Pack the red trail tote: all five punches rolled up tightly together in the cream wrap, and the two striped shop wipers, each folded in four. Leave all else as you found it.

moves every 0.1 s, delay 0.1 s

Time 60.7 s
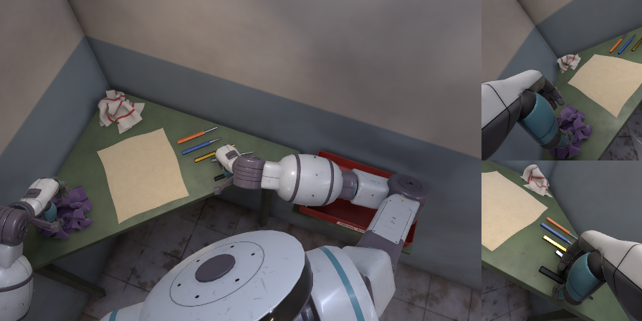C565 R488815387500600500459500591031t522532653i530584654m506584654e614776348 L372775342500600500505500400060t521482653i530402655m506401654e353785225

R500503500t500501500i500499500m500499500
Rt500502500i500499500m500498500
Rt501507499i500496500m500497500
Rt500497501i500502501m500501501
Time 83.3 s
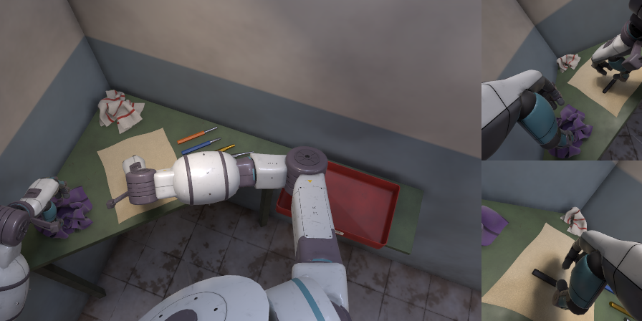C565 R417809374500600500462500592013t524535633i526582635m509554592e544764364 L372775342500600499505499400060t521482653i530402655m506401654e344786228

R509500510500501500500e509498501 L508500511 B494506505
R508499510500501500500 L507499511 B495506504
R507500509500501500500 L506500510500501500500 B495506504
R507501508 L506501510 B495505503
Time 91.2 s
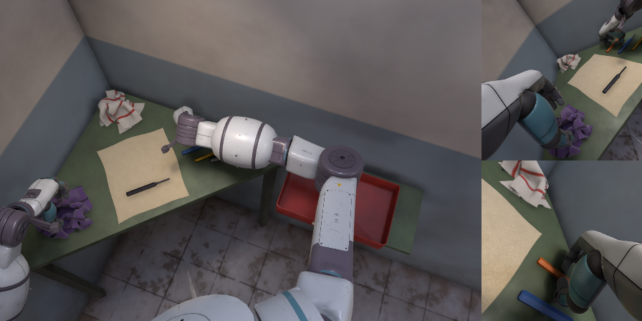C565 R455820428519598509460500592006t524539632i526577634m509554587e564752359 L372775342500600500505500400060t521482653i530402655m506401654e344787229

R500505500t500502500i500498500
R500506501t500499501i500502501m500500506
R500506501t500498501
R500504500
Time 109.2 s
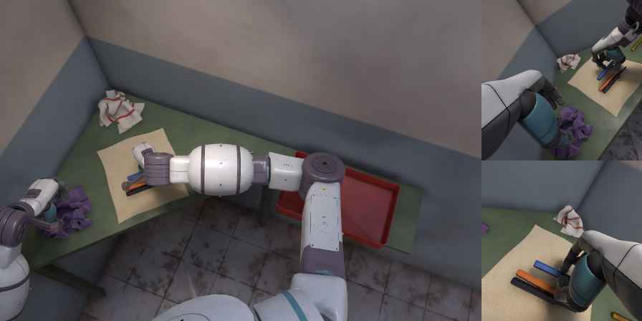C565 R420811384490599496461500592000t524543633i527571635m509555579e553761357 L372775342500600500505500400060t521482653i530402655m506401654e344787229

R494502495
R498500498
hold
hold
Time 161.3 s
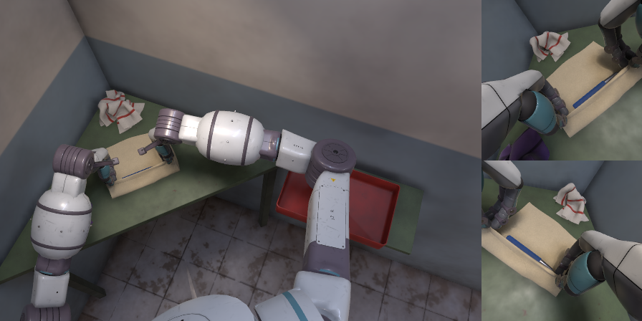C565 R438806395512595472450530581000t524552651i531570654m506570654e558749361 L393807376512595472524469408000t521447651i530432654m506434652e369794266

hold
hold
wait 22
R500501503499500499500 L498501503499500499500
R499501506498501499500 L497501505498500499500
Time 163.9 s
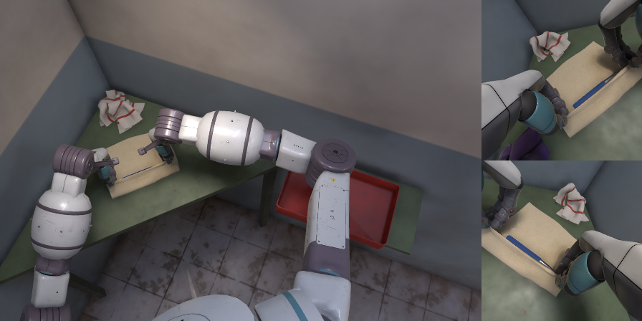C565 R438806395512595472450530581000t524552651i531570654m506570654e558749361 L393807376512595471524469408000t521447651i530432654m506434652e369794266

R497502509497501499500 L496501509497500499500
R496502511496500498500 L495502511496500499500
R496502513496500498500 L494502512496500498500
R495502513496500498500 L494502512496500498500
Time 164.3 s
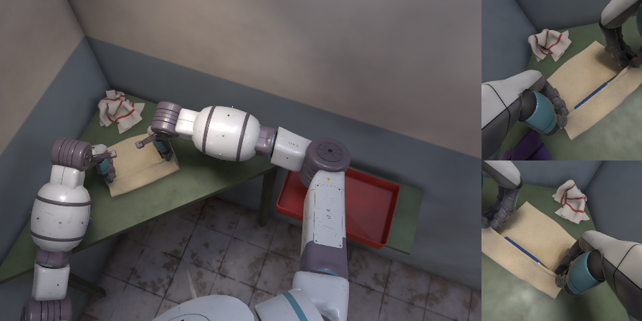C565 R436807398514593467451536580000t524552651i531570654m506570654e554749362 L392807379514593467524464410000t522447651i530432654m506434652e370792270

R496503513496500498500e485496504 L494501512496500498500
R496503512495500498500e484495504 L494502513496500499500
R496503513495500498500 L494503512496500499500
R496502513496500498500 L494502512496500498500
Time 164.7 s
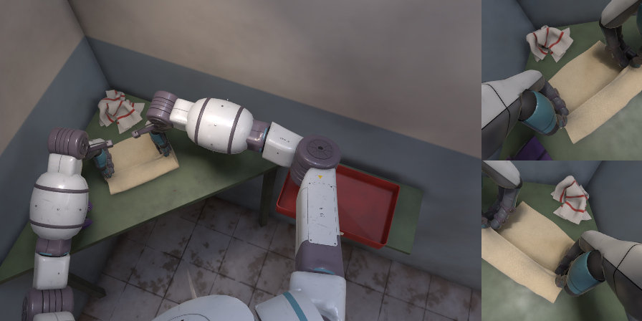C565 R434808403516590460452542577000t524552651i531570654m506570654e548747364 L390808384517591461523458412000t522447651i530432654m506434652e371789276

R496502510497500498500 L495502509496500498500
R498502507498500499500 L496500507
R499501504
hold
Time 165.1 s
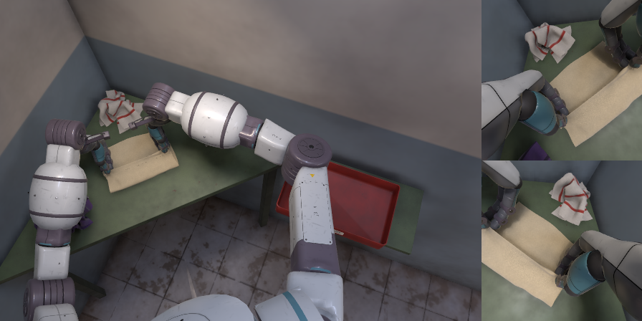C565 R433809407518588456453547575000t524552651i531570654m506570654e542747364 L388809388519588457521453414000t522447651i530432654m506434652e373785281

hold
L499500500
hold
hold
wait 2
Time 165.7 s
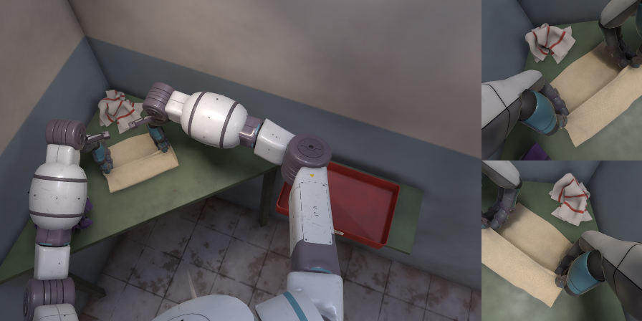C565 R432808407518588457453546575000t524552651i531570654m506570654e542747364 L388809388519588457521454414000t522447651i530432654m506434652e373785281

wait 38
R501503501t501519493i499485494m500493497 L499503501t503482492i499514494
R501506502501500500500t501520492i499484494 L499505502501500501500t503481492i499515494m500504498
R500510503503500501500i498484493m501492496 L498509502502500501500t503480492
R500511503503500501500t501521491i498483493 L498511503503500501500
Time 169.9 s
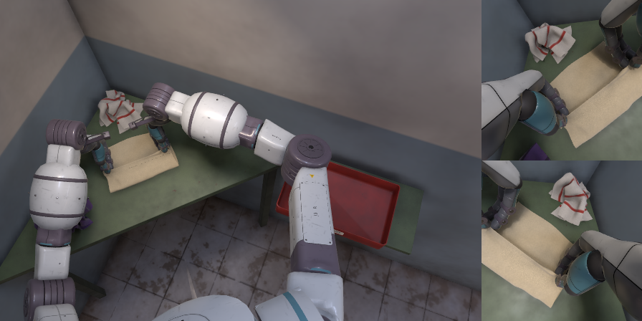C565 R432809407518589457453546575000t524553651i531570655m505570654e542747364 L388810388518589457522454414000t522447651i531432654m506434652e373785281

R500510503503500501500 L498511502503500501500i498516494m500505498
R500507503503500501500t502520491 L499507502502500501500
R500504502503500501500t501514495i500487495m500494498 L498503501503500502500t502487495i499511495m501503499
R501501502503500501500t499501499i500495498m500499499 L498501501504500502500t501498499i500504498m501498500
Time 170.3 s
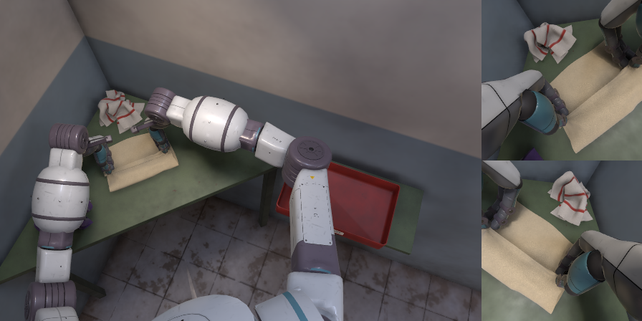C565 R432813408516591461452542577000t523553651i530570654m506570654e543749363 L388814389517590461522457412000t521447651i530432654m505434653e373787279

R500500501504500501500t498490501i500503500m500504500 L499500500504500502500t500510502i500495500m500492502
R500499501504500502500t498492502i500502500m500501500 L499499501504500501500t500508502i499498500m500495502
R500499501504500502500t499489502i500506501m500505501 L500499501504500501500t500511502i500494501m500494502
R500499502504500502500i500506501m500505501 L500499502504500502500t500508500i500493500m500494500
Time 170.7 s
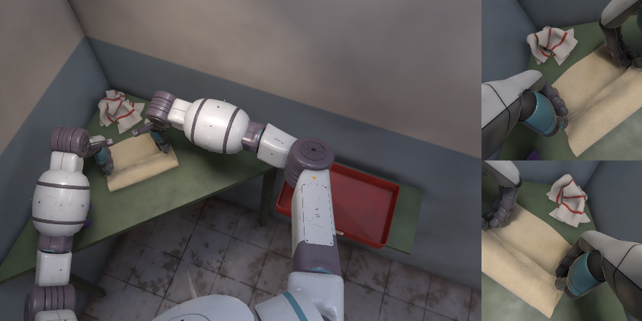C565 R432813409515593465451537579006t522545652i530572654m506572654e545750363 L387813390515593465523463410004t521453653i530430654m506428654e372788277

R498500504506500502500i500504500m500504500 L499499504506500503500t500506500i500494500
R497500507507500503500t500501500i500500499m499500500 L497499507507500503500t500499500i500499500m499500500
R496500508508499503500t500499500i500501500m500501500 L497500508508500503500t500501500i500499500m500499500
R496499509508499504500m500501500e506499500 L496499509509500503500i500499500
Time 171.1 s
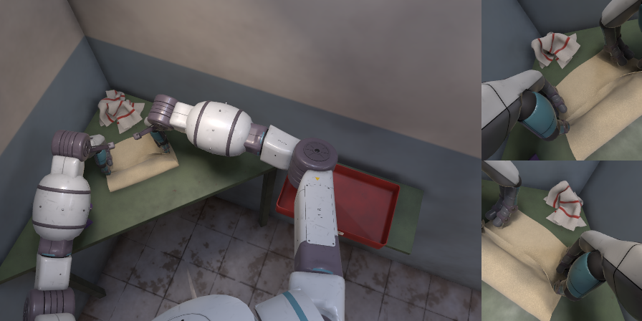C565 R431813412511596474450528582016t521540654i530576654m506576655e547750363 L386813392511596474525472407015t521460653i530424654m506424655e372790275

R496499509509500504500 L496500509509500504500t500502500
R496499509509500504500 L496500509508500504500t500502500i500499500m500499500
R496500508508500504500i500501500m500501500 L497499509508500503500
R497498508508500504500 L497498508509500503500
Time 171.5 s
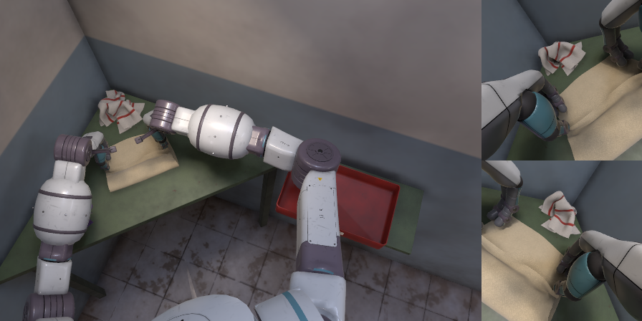C565 R429813415507599485449517584019t521538654i530577655m506578655e549751362 L385813396506599484526483405019t521461653i530422654m506422654e371792273

R499491505508500503500 L498491505508500503500e494501493
R500483501507500502500 L500483501506500503500
R500478499506500502500 L501477499506500502500
R500479498505500502500 L501479498505500502500
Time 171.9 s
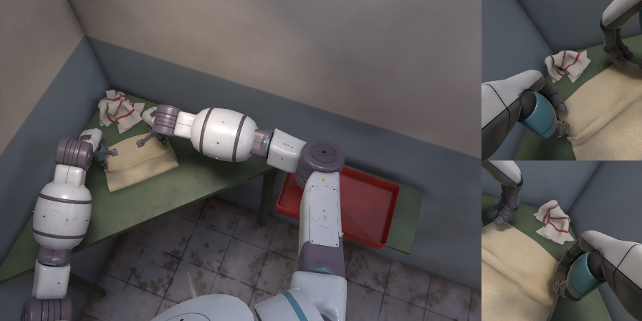C565 R428810418502600495448505585020t521538654i530578655m506578655e552751362 L383810399502600495526494404020t521462653i530422654m506422654e369792270

R500487499503500502500 L500487499503500502500
Re503496501 L500496500
hold
hold
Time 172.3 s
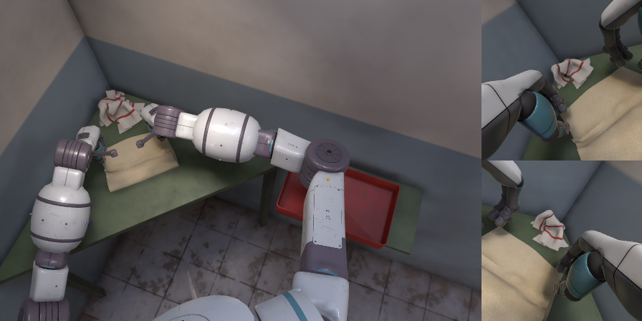C565 R428804418500600500448500586020t521538654i530578655m506578655e554749362 L384804399500600500526500404020t521462653i530422654m506422654e368792269

hold
R499499495500501500500t500498500i500501500m500501500 L498496495500501500500i500499500m500499500
R498499490500502500500t500495500i500505500m500505500 L495493490500503500500t500502500i500498500m500498500
R496498485500503500500t500491500i500508500m500508500 L491489484500505500500m500498500
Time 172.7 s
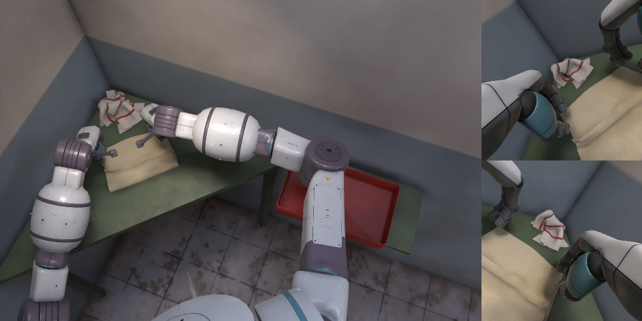C565 R428804417500600500449500586020t521538654i530579655m506579655e554749362 L383803398500600500526500403020t521462653i530422654m506422654e368792269

R494498481500504500500t500490500i500510500m500510500 L490486480500506499500t500502500i500498500m500498500
R492498479500504500500t500489500i500510500m500510500 L488484478500506499500t500502500i500498500m500498500
R491499480500504499500t500489500i500511500m500511500 L488484478500506499500m500498500
R490500482500503499500t500489500i500511500m500511500 L488484478500506500500t500502500i500498500m500498500
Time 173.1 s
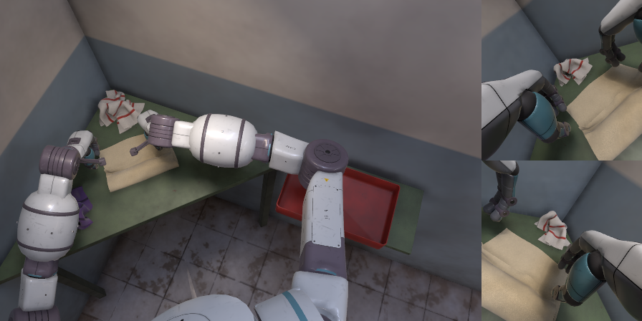C565 R426803410499600500453500588043t521527654i530590655m506590655e553750362 L379798391500600500518500402025t521465653i530419654m506419654e362791263

R488501482t500489500i500511500m500511500e490501501 L489485478499507500500i500498500m500498500
R487502481500501500500t500491500i500508500m500508500e489501501 L490488476499506500500
R486502482500502500500e488502501 L490491474499506499500
R487503482 L491493473499506499500
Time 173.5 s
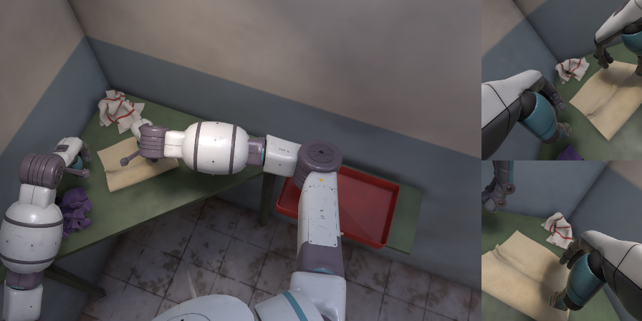C565 R421803402500600500456500590070t521513654i530603655m506603655e549751362 L375792381499600500509501400029t521466653i530417654m506417654e356789256

R487501482500501500500 L491493473499505500500
R487501482500502500500 L491494473500505500500
R487503482 L492495473500505499500
R487503482499502500500 L493496478499504499500
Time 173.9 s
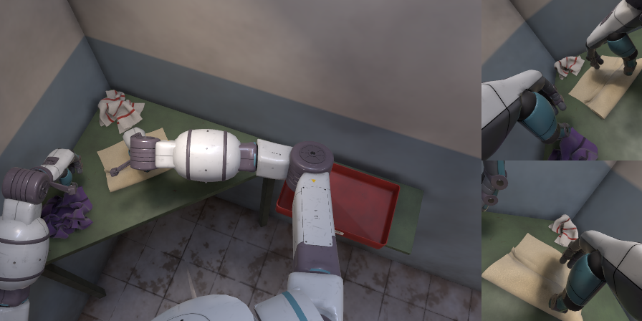C565 R416804395500600500458499591074t521511654i530605655m506605655e544754362 L371789370499600500501500400029t521467653i530417654m506417654e350789246

R488502483 L495497484499503500500
R490502486500501500500e489501500 L498499492
R492502489
R496504495 L500500500
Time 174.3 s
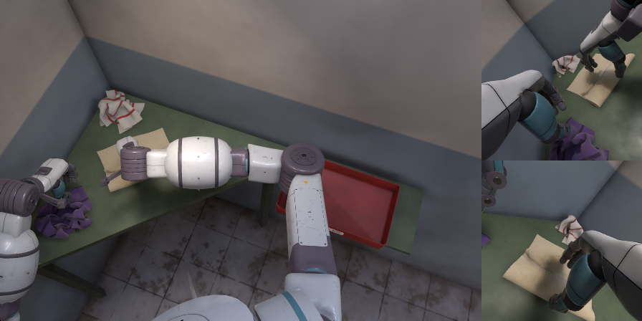C565 R411805388500600500460500592074t521511654i530605655m506605655e539756362 L369788363499600500497500400029t521467653i530417654m506417654e347788239

R499508498
R500511500501500500500
R500513500502500501500
R500516500
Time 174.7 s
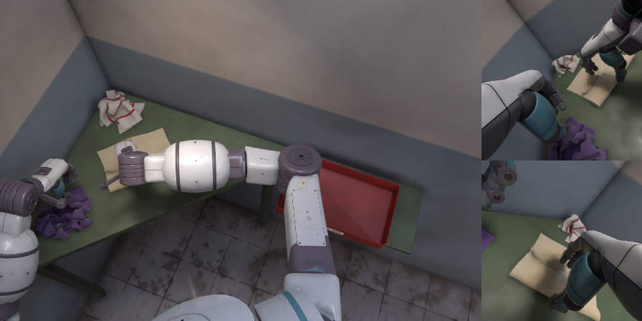C565 R410808386500600501460499592074t521511654i530605655m506605655e538757361 L369788363500600500497500400029t521467653i530417654m506417654e347788239

R501516500501500501500
R501513500501500500500
R500509500e500502500
R499505499501500500500e500499501
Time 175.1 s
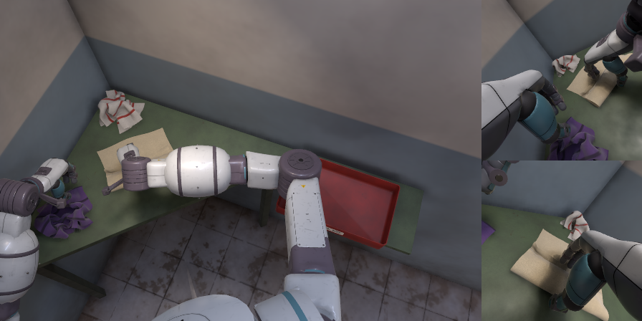C565 R410814387499600502460497592074t521511654i530605655m506605655e539760360 L369788363500600500497500400029t521467653i530417654m506417654e347788239

hold
R500499500
hold
hold
hold
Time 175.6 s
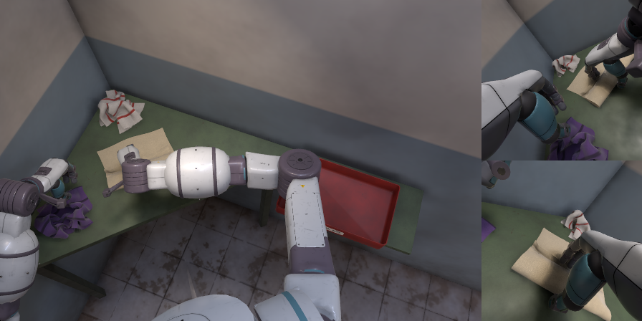C565 R410815386499600503461497592074t521511654i530605655m506605655e539760360 L369788363500600500497500400029t521467653i530417654m506417654e347788239

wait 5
R500501500501500501500t501500500
R500502500502500501500t501505500i500497500m500498500
R500503500502500501500t500501500i500499500
Rm500499500
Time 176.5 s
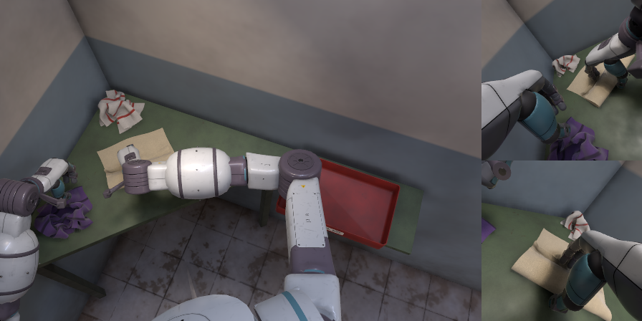C565 R410815386498600505460495592072t521511654i530603655m506604655e539761360 L369787363500600500497500400029t521467653i530417654m506417654e347788240

Rt501511499i500494499m500497499
Rt502521498i500488499m500493499
Rt502527497i500484499m500491499
Rt501518498i500488499m500491499
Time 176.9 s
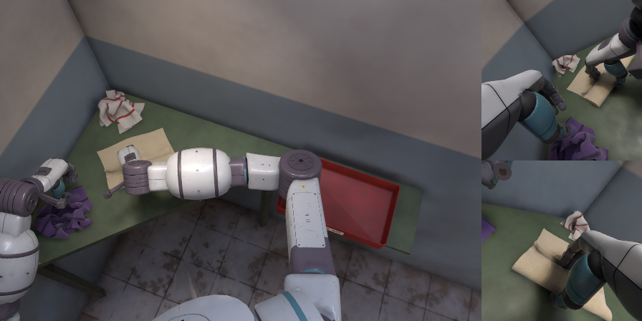C565 R410815386498600505460495592052t522524653i530596654m506597654e539761360 L369788363500600500497500400029t521467653i530417654m506417654e347788239

R501502500t500492501i500503501m500502501
R502503499t500493501i500502500m500501501
R502503498
R502503497t500499500i500498500m500498500
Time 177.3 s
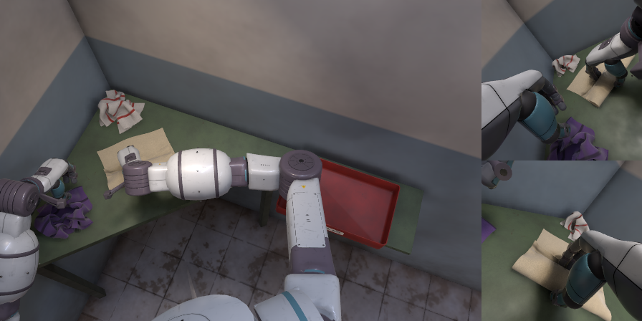C565 R410815386497600505460494592056t522521653i530597655m506598655e539761359 L369788363500600500497500400029t521467653i530417654m506417654e347788239

R502503497t500502500m500499500
R502503496t500510498i499493499m500496499
Rt501519496i499487498m500493498
R502503497t502527494i499482497m500490498
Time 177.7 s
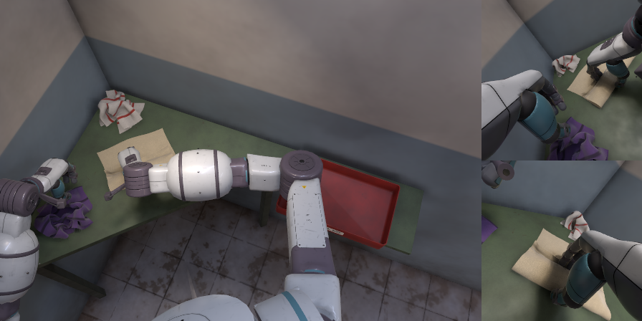C565 R410815385497600506460494592052t522524653i530596655m506597654e540761359 L369788363500600500497500400029t521467653i530417654m506417654e347788239

R502503497t502523495i500483497
Rt501515497i500488498
R501508499t500508499i500492499
Rt500502500i500496500m500495500
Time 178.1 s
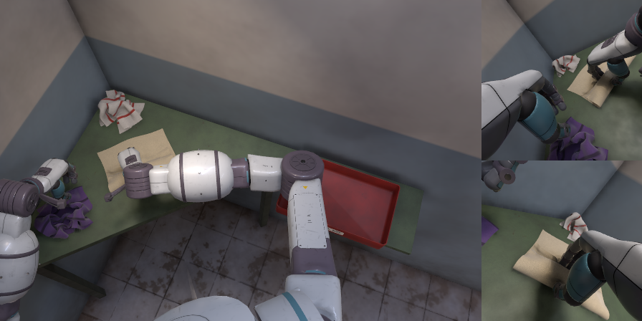C565 R411814384497600506461493592036t522535651i529589654m506593654e540761359 L369787362500600500497500400029t521467653i530417654m506417654e347788239

Rt500498501i500498500m500497500
hold
hold
hold
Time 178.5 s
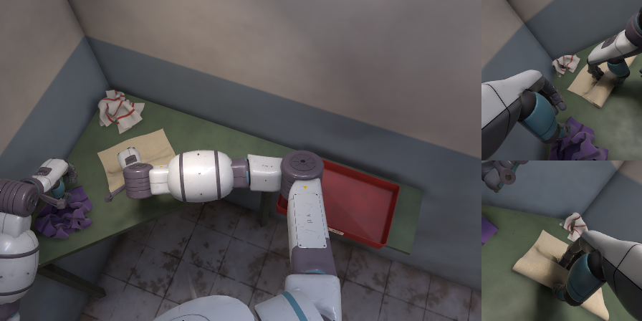C565 R411814384497600507461493592039t522532652i529589654m505593654e540761359 L369787362500600500497500400029t521467653i530417654m506417654e347788239

Rt500501500
Rt500500501i500499500
hold
Rt501500500
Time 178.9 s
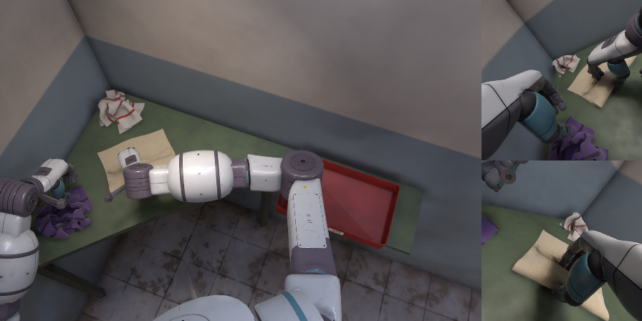C565 R411814384497600507460493592041t521529653i529590654m505593654e540761359 L369787362500600500497500400029t521467653i530417654m506417654e347788239

Rt500501499i500499500
hold
Rt500502500
Rt500506499i500496500m500496500
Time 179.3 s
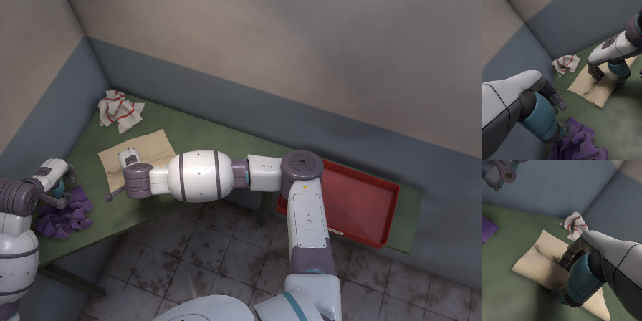C565 R411814384497600506460493592044t521527653i529591654m505593654e540761359 L369787362500600500497500400029t521467653i530417654m506417654e347788239

hold
hold
hold
hold
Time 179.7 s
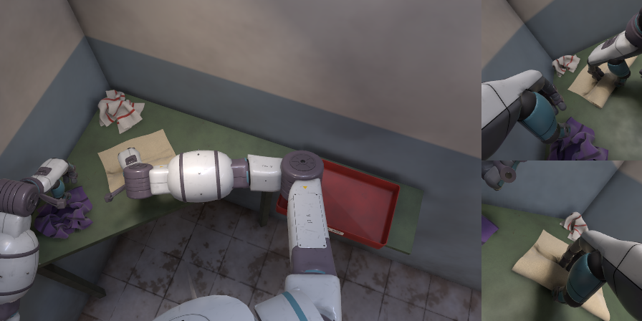C565 R411814384497600506461493592044t521528653i529591654m505593655e540761359 L369787362500600500497500400029t521467653i530417654m506417654e347788240

hold
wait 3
R500502500t501505500
R500499500t500501500i500498500m500497499
R500499501t500496500i500502500m500500499
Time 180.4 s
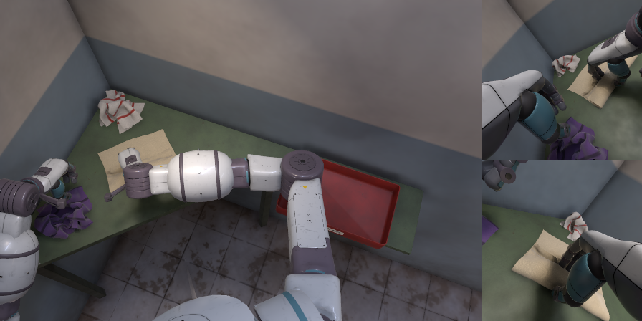C565 R411814384497600506460493592042t521529653i529590654m505592655e540761359 L369787362500600500497500400029t521467653i530417654m506417654e347788239

R500500501t500494500i500504500m500502500
Rt500495500
R500499499
Rt500497500i500502500m500502500
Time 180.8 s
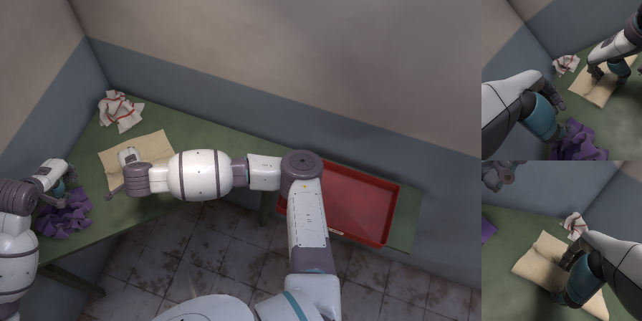C565 R411814385498600505461494592049t521524653i529593654m505593654e540761359 L369787363500600500497500400029t521467653i530417654m506417654e347788240

hold
R500500501
Rt500498500i500502500m500501500
Rt500497500i500502500m500502500
hold
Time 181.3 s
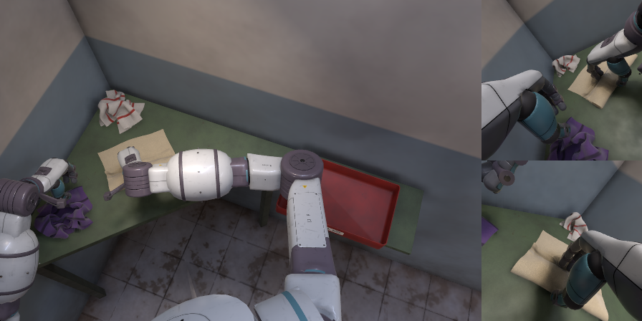C565 R411813385498600505461494592055t521521653i529596654m505595654e540761359 L369787363500600500497500400029t521467653i530417654m506417654e347788240

hold
R500499500
R500495500
R500491500
R500485501e499491504
